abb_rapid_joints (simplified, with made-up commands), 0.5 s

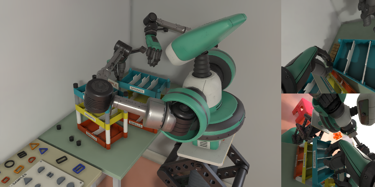R joints 108 68 -78 107 144 -99 -99, 369 -197 315, 13 29 -95, -83 55 5, 16, tips 15 31 124, 24 63 126, 6 62 126, -10 41 66, -22 39 60. L joints 112 27 -87 105 80 -67 43, 477 -66 266, -1 0 -100, -76 65 1, 17, tips 14 -30 124, 24 -61 125, 6 -63 125, -10 -43 56, -22 -42 51. Torso joints 221. Base. Camera -197 1023 978, 38 -75 -53, -88 -47 3
T_ROB_R: MoveAbsJ [108.3,68.0,-77.6,107.2,144.2,-99.4,-99.4], v10, fine, tool0;
T_ROB_R: g_MoveTo 16.1;
T_ROB_R: Set_thumb [15.1,31.2,124.5];
T_ROB_R: Set_index [23.6,62.7,125.7];
T_ROB_R: Set_middle [6.5,62.0,125.7];
T_ROB_R: Set_ring [-10.2,40.6,66.0];
T_ROB_R: Set_little [-21.8,38.8,59.7];
T_ROB_L: MoveAbsJ [112.1,27.1,-86.8,105.3,80.2,-67.4,42.5], v10, fine, tool0;
T_ROB_L: g_MoveTo 17.0;
T_ROB_L: Set_thumb [14.4,-30.2,124.0];
T_ROB_L: Set_index [23.8,-61.3,125.5];
T_ROB_L: Set_middle [6.0,-63.1,124.8];
T_ROB_L: Set_ring [-10.3,-42.8,56.2];
T_ROB_L: Set_little [-21.8,-41.6,51.3];
Set_torso [220.9];
Set_base [0.0,0.0,0.0];

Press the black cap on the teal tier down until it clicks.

T_ROB_R: MoveAbsJ [108.4,67.9,-77.6,107.1,144.2,-99.5,-99.4], v10, fine, tool0;
T_ROB_R: g_MoveTo 16.4;
T_ROB_R: Set_thumb [15.3,31.3,124.5];
T_ROB_R: Set_index [23.7,63.0,125.7];
T_ROB_R: Set_middle [6.5,62.1,125.7];
T_ROB_R: Set_ring [-10.3,40.8,65.8];
T_ROB_R: Set_little [-21.5,38.7,59.7];
T_ROB_L: MoveAbsJ [114.5,26.8,-86.1,103.6,83.2,-68.4,41.1], v40, fine, tool0;
T_ROB_L: g_MoveTo 28.9;
T_ROB_L: Set_thumb [14.4,-25.1,124.0];
T_ROB_L: Set_index [23.8,-69.0,125.4];
T_ROB_L: Set_middle [6.0,-68.8,124.8];
T_ROB_L: Set_ring [-10.2,-41.0,62.0];
T_ROB_L: Set_little [-21.4,-39.9,56.0];
Set_base [0.1,0.0,0.0];
